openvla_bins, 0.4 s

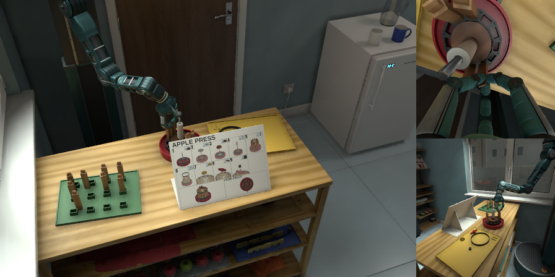R -191 -63 1916, -2 74 67, -98 13 -17, 4, tips 0 -10 152, 8 4 151, -11 6 152. Base. Camera 1344, -1 -76 -65

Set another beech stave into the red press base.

128 123 125 128 128 128 21 128 123 128 133 131 129 122 130 129 128 128 128
